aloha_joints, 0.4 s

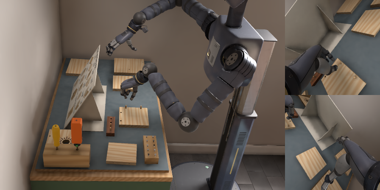R joints 110 69 -121 109 82 -41 19, 541 -300 207, 0 0 -100, 91 42 0, 96, tips 15 -37 107, 21 129 107, 4 130 109, -13 130 104, -31 125 83. L joints 35 13 -47 106 18 -85 29, 517 -5 107, 0 0 -100, -91 42 0, 7, tips 15 -31 125, 16 -62 125, 6 -44 74, -10 -40 66, -21 -39 60. Torso joints 800. Base. Camera 641 1447 1093, -11 -83 -55, -99 8 8
[0.605, 0.225, -0.826, 1.845, 0.323, -1.490, 0.501, 0.07, 0.015, -0.031, 0.125, 0.016, -0.062, 0.125, 0.006, -0.044, 0.074, -0.010, -0.040, 0.066, -0.021, -0.039, 0.060, 1.928, 1.198, -2.110, 1.895, 1.431, -0.713, 0.327, 1.00, 0.015, -0.037, 0.107, 0.021, 0.129, 0.107, 0.004, 0.130, 0.109, -0.013, 0.130, 0.104, -0.031, 0.125, 0.083, 0.800, 0.000, 0.000, 0.000]

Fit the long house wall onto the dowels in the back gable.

[0.605, 0.225, -0.826, 1.842, 0.323, -1.489, 0.500, 0.07, 0.015, -0.031, 0.125, 0.015, -0.063, 0.126, 0.006, -0.044, 0.074, -0.010, -0.040, 0.066, -0.021, -0.039, 0.059, 1.812, 1.176, -2.125, 1.927, 1.111, -0.670, 0.712, 1.00, 0.015, -0.032, 0.111, 0.021, 0.124, 0.111, 0.004, 0.125, 0.113, -0.013, 0.126, 0.108, -0.030, 0.121, 0.088, 0.800, 0.000, 0.000, 0.000]
